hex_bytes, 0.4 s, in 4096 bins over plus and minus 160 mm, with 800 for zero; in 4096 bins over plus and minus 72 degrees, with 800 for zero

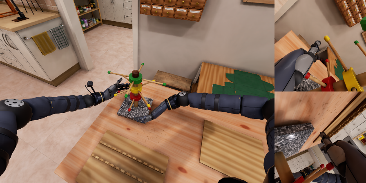R 18 525 371, -91 5 40, -31 53 -79, 0, tips 56 104 75, 21 106 124, 4 107 126, -13 107 121, -32 103 103. L -61 508 482, 99 0 -11, -11 -18 -98, 0, tips 56 -104 75, 21 -105 125, 4 -106 126, -12 -107 122, -32 -102 104. Base. Head -10 47. Camera 640, 0 73 68, 100 0 0

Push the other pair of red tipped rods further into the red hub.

8077F9808800800800FFF8008008008008008008008008008008008008008008007FE802825800800800FFF800800800800800800800800800800800800800800800800800800800800
